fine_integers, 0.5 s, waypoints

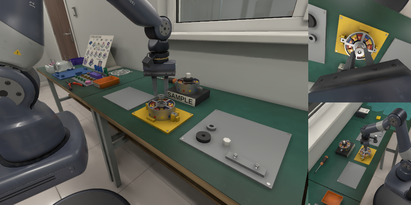R 472 5 101, 0 0 -100, -75 66 0, 28. Base. Camera 174 -464 343, 44 78 -45, 85 -52 -6
47231,477,10067,-13023,28564,-68,2795,0,0,0

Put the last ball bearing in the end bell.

47318,360,7742,-13103,28564,-5,9,26,-62,0
